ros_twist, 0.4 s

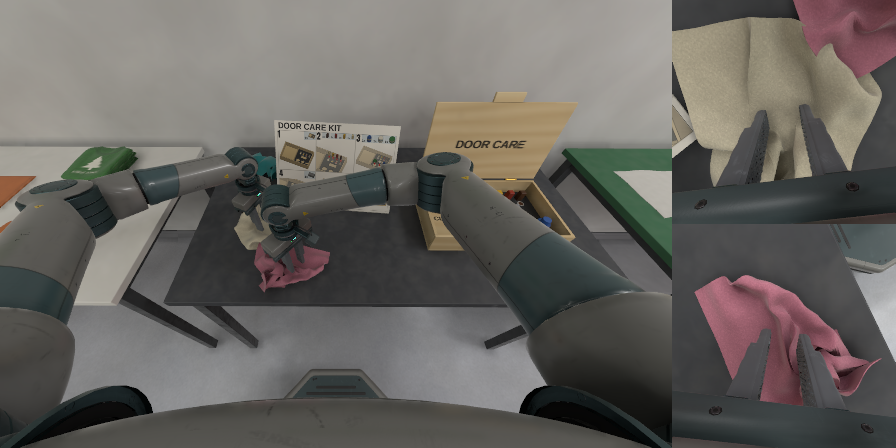R 479 122 41, 0 -1 -100, -75 66 -1, 30. L 656 257 14, 0 0 -100, -91 42 0, 36. Base. Head 0 52. Camera 129 1 682, 61 0 -79, 0 -100 0

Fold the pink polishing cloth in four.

right_twist: {linear: {x: 0.054, y: -0.090, z: 0.004}, angular: {x: 0.00, y: -0.01, z: 0.48}}
right_gripper: {position: 0.030}
left_twist: {linear: {x: 0.000, y: 0.000, z: 0.000}, angular: {x: 0.00, y: 0.00, z: 0.00}}
left_gripper: {position: 0.036}
cmd_vel: {linear: {x: 0.000, y: 0.000}, angular: {z: 0.000}}
head: {pan: 0.00, tilt: 0.00}
